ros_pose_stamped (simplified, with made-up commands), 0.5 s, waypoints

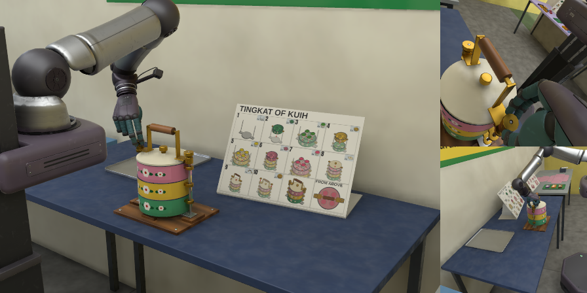R 469 155 210, 11 -14 -98, -79 -62 0, 21, tips 14 29 124, 24 64 125, 6 64 125, -10 40 63, -21 39 57. Base. Camera -583 -958 659, 75 58 -30, 61 -79 -1
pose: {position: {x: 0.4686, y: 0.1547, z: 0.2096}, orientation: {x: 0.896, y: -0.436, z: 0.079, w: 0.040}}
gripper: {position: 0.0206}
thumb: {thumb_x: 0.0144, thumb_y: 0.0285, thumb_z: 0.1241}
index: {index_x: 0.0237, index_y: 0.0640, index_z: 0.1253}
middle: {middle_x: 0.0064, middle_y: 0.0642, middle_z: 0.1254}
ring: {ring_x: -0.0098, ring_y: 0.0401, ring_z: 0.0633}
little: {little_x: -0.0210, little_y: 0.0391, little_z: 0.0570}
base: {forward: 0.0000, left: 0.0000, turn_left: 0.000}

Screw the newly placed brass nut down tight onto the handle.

pose: {position: {x: 0.4702, y: 0.1542, z: 0.2095}, orientation: {x: 0.485, y: -0.870, z: 0.042, w: 0.077}}
gripper: {position: 0.0057}
thumb: {thumb_x: 0.0162, thumb_y: 0.0398, thumb_z: 0.1210}
index: {index_x: 0.0227, index_y: 0.0586, index_z: 0.1237}
middle: {middle_x: 0.0061, middle_y: 0.0585, middle_z: 0.1232}
ring: {ring_x: -0.0098, ring_y: 0.0402, ring_z: 0.0588}
little: {little_x: -0.0209, little_y: 0.0397, little_z: 0.0531}
